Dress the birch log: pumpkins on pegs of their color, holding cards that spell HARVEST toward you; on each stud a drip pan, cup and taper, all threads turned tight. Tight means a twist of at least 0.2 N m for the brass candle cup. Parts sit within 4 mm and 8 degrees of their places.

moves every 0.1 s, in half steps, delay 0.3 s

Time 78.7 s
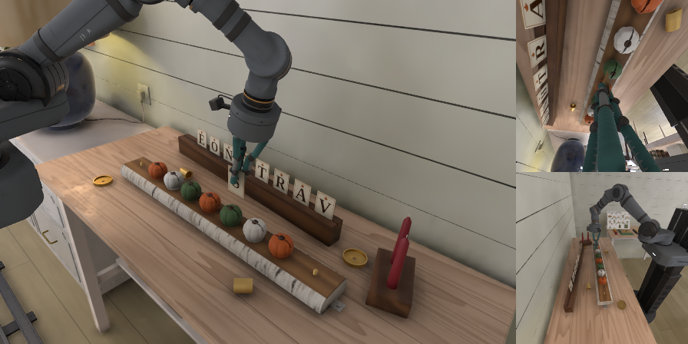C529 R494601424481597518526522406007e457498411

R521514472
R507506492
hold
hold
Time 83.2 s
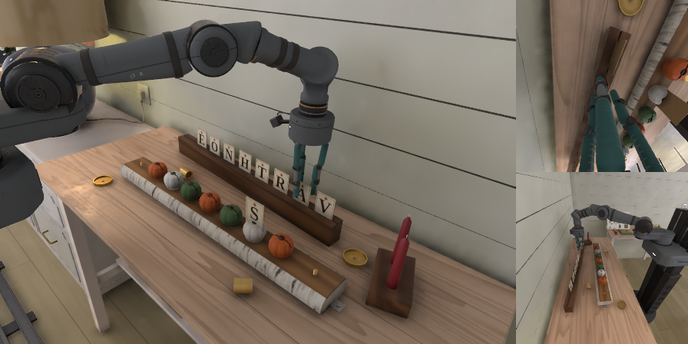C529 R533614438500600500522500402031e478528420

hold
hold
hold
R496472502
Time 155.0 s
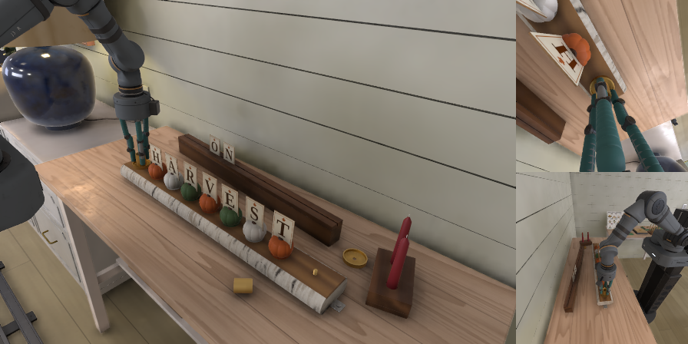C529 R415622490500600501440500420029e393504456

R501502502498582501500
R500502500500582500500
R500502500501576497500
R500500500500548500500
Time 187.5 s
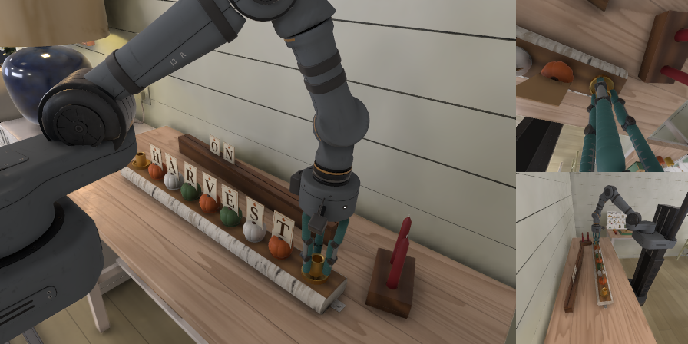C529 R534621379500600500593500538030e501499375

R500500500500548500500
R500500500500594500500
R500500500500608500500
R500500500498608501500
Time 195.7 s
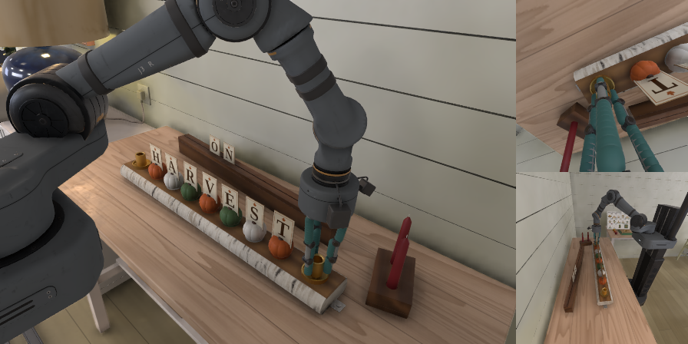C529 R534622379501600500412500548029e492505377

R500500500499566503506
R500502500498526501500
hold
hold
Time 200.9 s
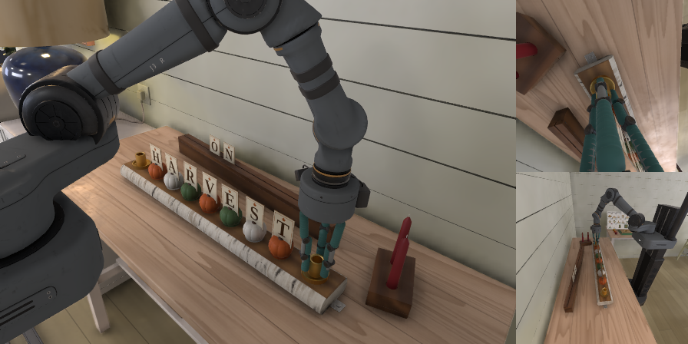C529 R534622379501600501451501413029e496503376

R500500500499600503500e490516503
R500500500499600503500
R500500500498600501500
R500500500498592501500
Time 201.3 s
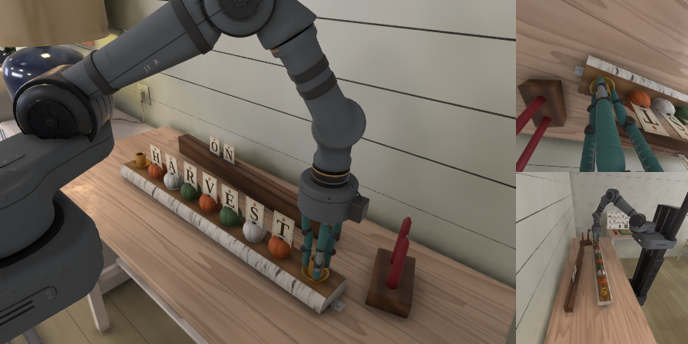C529 R534622379501600501408501462029e494504376

R500500500498584501500
R500500500498586501500
R500500500498584501500
R500500500500582500500
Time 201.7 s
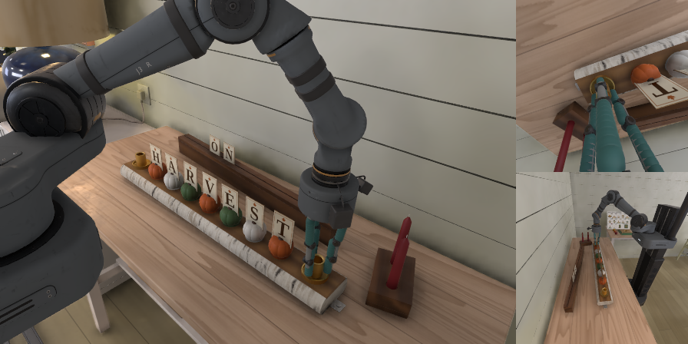C529 R534622379501600500408501539029e492506377

R500500500500576500500
R500500500500548500500
R500500500500520500500
hold
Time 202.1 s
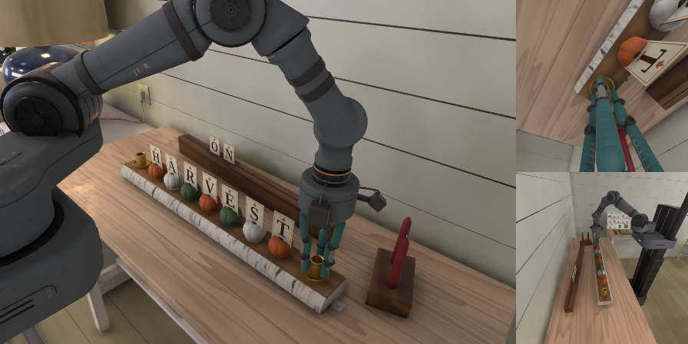C529 R534622379500600500441500581029e491507377

hold
R500500500500502500516
hold
hold
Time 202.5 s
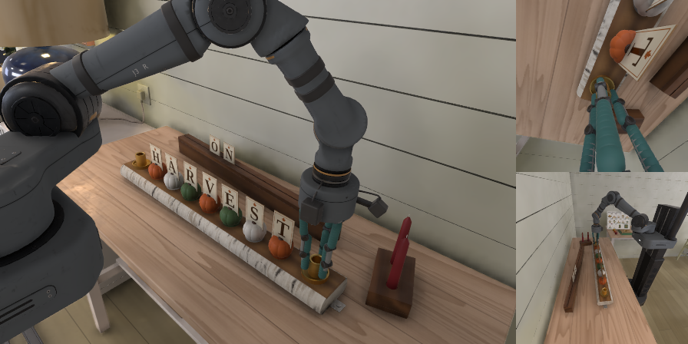C529 R534622379500600500459500591029e491507377

hold
hold
hold
R500472500500498500500
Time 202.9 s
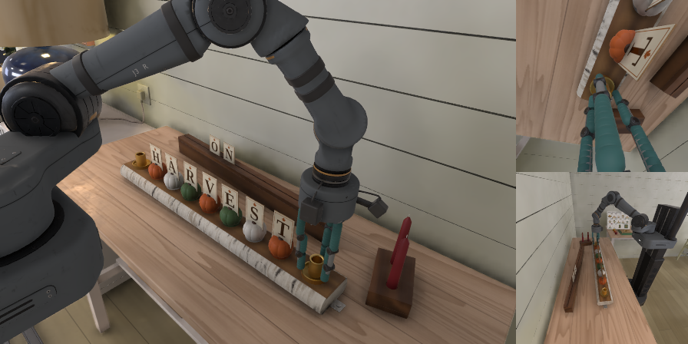C529 R534622379500600500460500592045e491507377

R503442501500492500500
R516426505500480500500
R533424510501470502492
R549436514501466502500
R561450517500464500500
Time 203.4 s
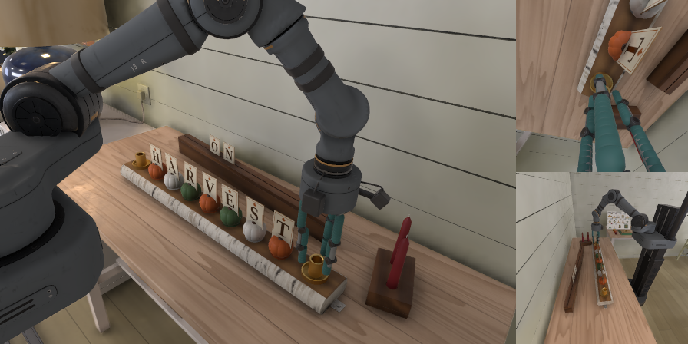C529 R534618379500600500459500591045e489503377

R574460519500464500500
R585466522500464500500
R590470524502464499500
R593472525503464501500
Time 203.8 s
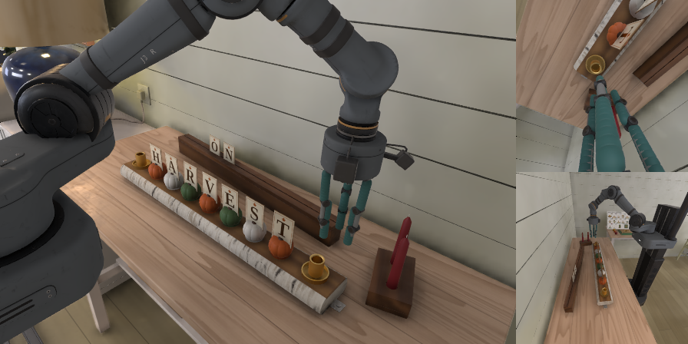C529 R542602381500600500439500579037e492499377

R588474523502466499500
R582480521502466499500
R564492518502470499500
R545504512504478498500
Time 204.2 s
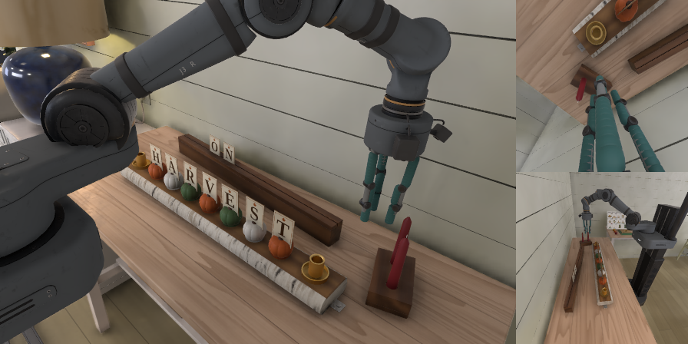C529 R563593387499600499418500557037e507505377

R524506507
R509502504502498499500
hold
hold
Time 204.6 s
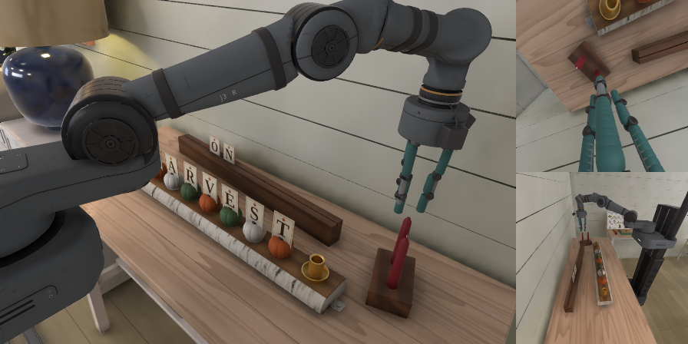C529 R577591390500600499407500537037e521518375

hold
hold
R502526495
R501556490
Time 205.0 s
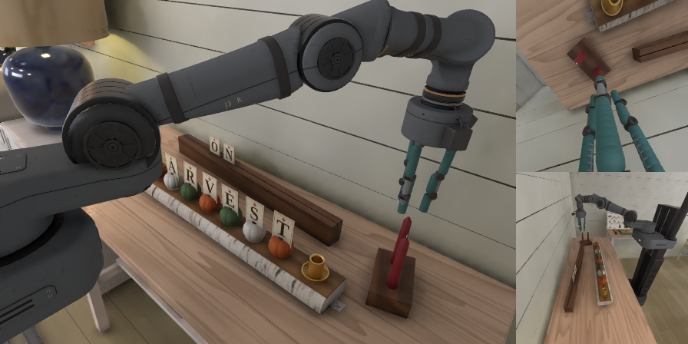C529 R578592391500600500407500536037e522520374

R503580494
R504590498
R502582499
R500562500499500498473
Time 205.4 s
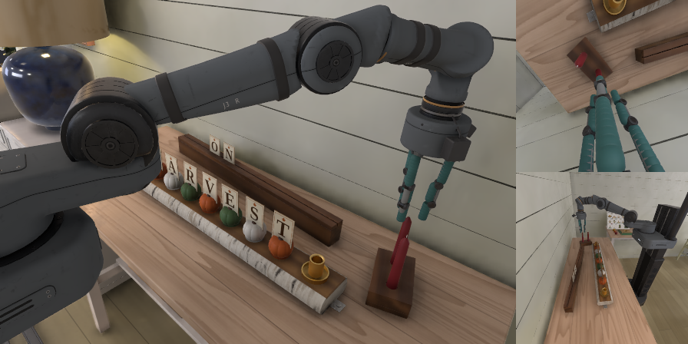C529 R578598390500600500407500536037e522521374

R500542500
R500526500
R502512499
hold
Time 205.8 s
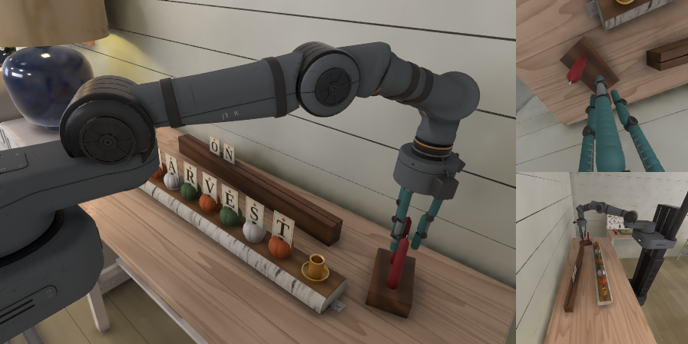C529 R579615389499600500407500536036e523530375

hold
R500474500
R497446499500498500500
R475432495500488500500
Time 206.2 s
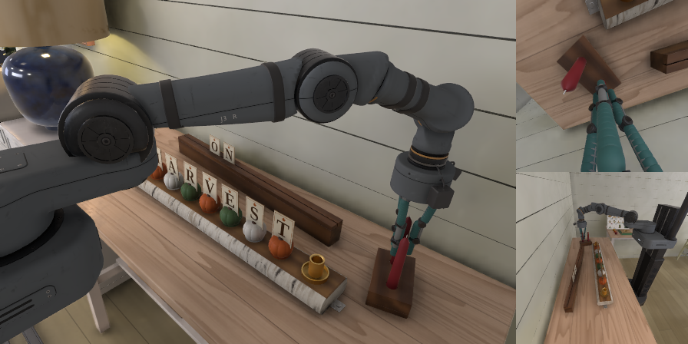C529 R579618389500600500407500536020e523532376

R448434487500478500500
R421446484500474500500
R404460479498472501500
R398468476499470503500e417426502
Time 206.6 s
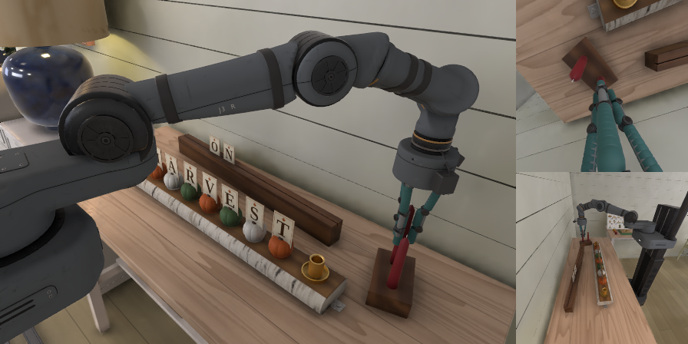C529 R578611389500600500406500534019e520523376

R398470476497470504500e420432500
R400470475497470504500e423436496
R405474476497468504500
R422488481499472503500
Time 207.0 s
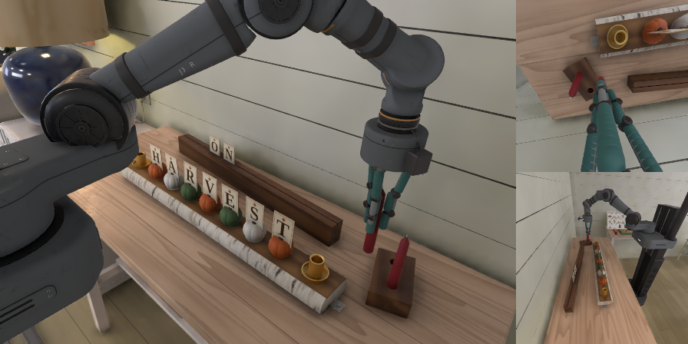C529 R558599385502600501401502512019e502502376

R443502488499480503500
R471506493499490503500
R492504498
hold
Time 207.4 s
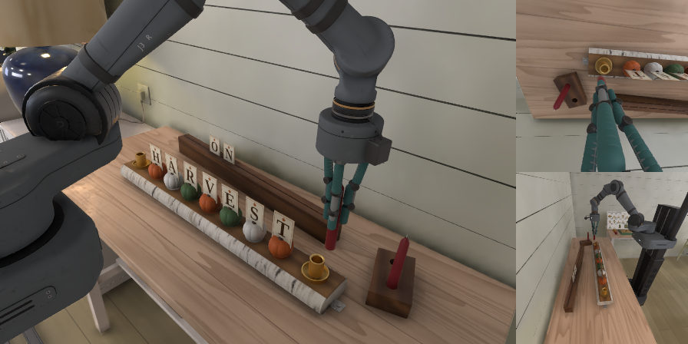C529 R537594380502600501401502489019e486490375

hold
R501514497e513500500
R503528496
R501528497
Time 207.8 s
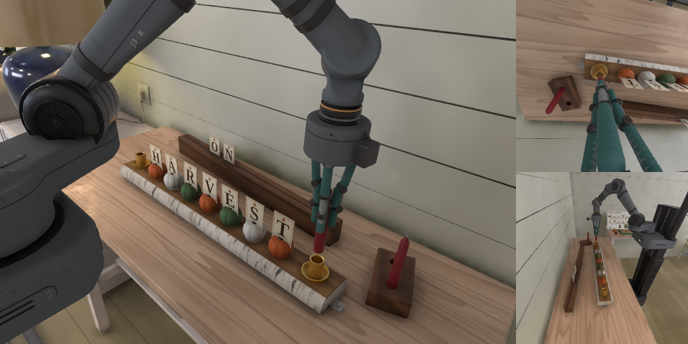C529 R534595379500600500401500485019e484489375

R500524500
R500522500
R501524502
R501532502
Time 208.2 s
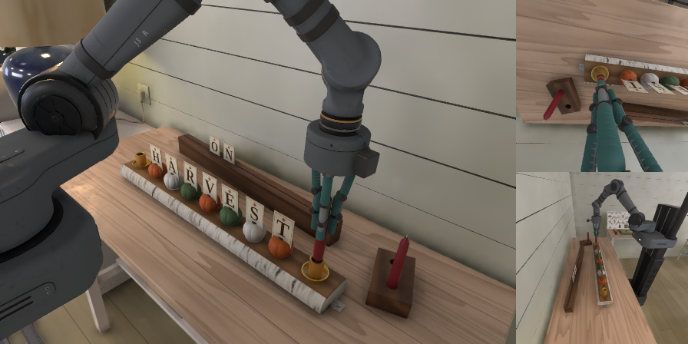C529 R534599378500600500401500485019e487490375

R501538502
R501532502
hold
hold
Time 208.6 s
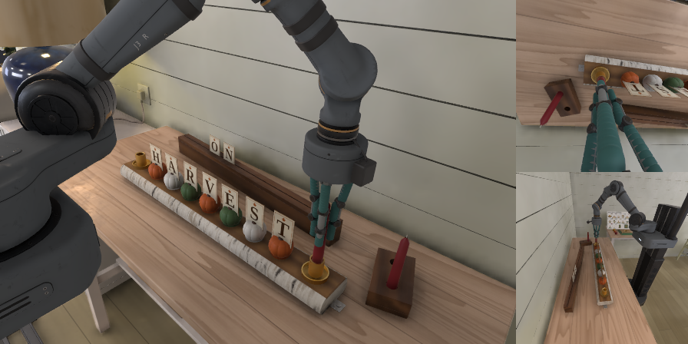C529 R534603379501600500401501485019e488492375

R500516500
R500520500
R500522500
hold
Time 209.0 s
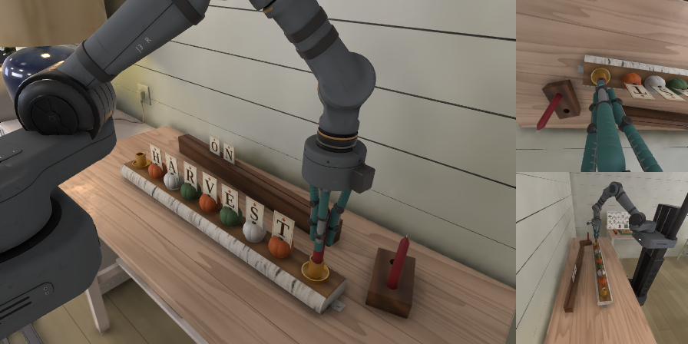C529 R534606379501600501401501485019e489493376

hold
R500512500
R500502500
R500500500
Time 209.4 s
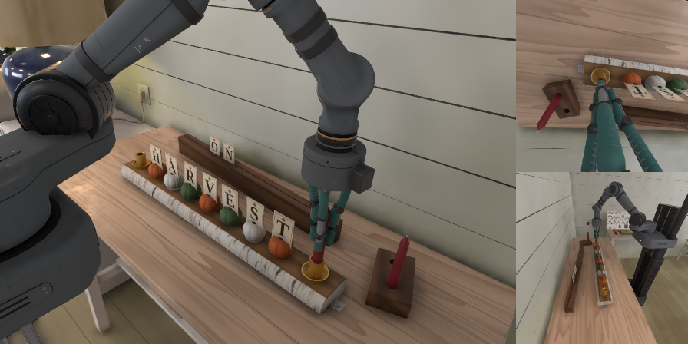C529 R534606379501600501401501485018e489493376

hold
R500500500
hold
R500500500500498500510
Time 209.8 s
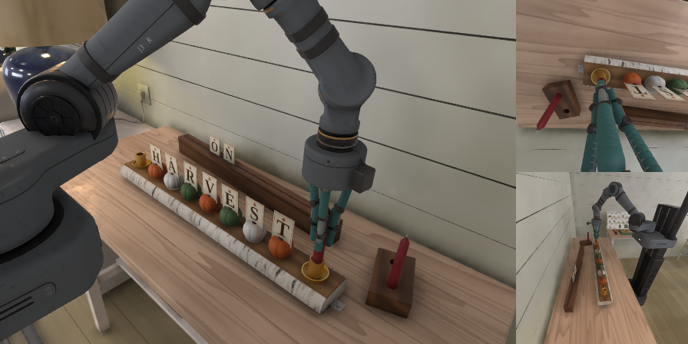C529 R534606379500600500401500485019e489493376

R500500500500498500508
R500502500
hold
hold
